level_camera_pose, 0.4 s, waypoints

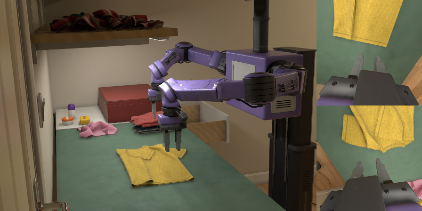R -11 457 1799, -1 100 0, -99 -1 -15, 37. L 35 476 1399, 0 100 0, 97 0 24, 31. Base. Camera 1398, -1 22 97, 100 4 0
R497614700499600500401499485037 L509619600500600500597500524031 B500500500

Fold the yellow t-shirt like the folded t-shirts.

R518637688500600501403500524037 L521640606500600500597500524031
